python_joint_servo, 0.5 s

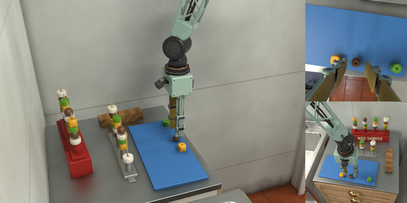R joints -50 42 117 1 21 -40, 471 522 977, 0 1 -100, 100 -3 0, 52. Torso joints 255. Camera -581 931 1689, 85 -25 -47, -30 -95 -3
arm.servo_j([-0.866, 0.732, 2.034, 0.024, 0.371, -0.702])
arm.gripper.move(0.052)
torso.move(0.255)

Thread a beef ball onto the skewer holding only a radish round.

arm.servo_j([-0.872, 0.756, 2.033, -0.005, 0.353, -0.668])
arm.gripper.move(0.053)
